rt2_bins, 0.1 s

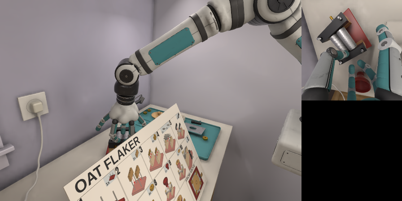R 597 391 910, 16 -2 -99, -72 68 -14, 32, tips 0 -25 147, 93 -30 143, 14 20 147, -14 19 146, -95 -31 143. Base. Camera 166 722 1259, 62 -70 -36, -73 -68 4

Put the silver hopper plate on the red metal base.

0 128 128 129 128 128 128 201 128 128 128 131 127 126 128 128 128 128 128 128 127 128 127 128 128 128
